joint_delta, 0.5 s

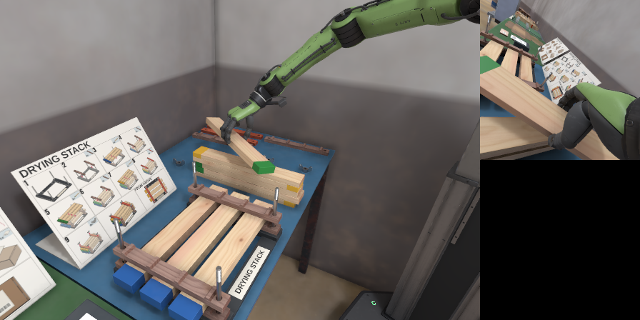R joints -40 72 57 20 80, 297 -690 175, 16 -8 -98, 95 -25 18, 52, tips 15 14 124, 24 81 125, 6 81 125, -10 43 55. Torso joints 891. Base. Camera 912 -25 609, -60 -63 -50, -73 68 3

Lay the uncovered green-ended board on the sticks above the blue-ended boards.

R585435663173537485t502528494i499486498m499485497r500500500 T498 B500500500
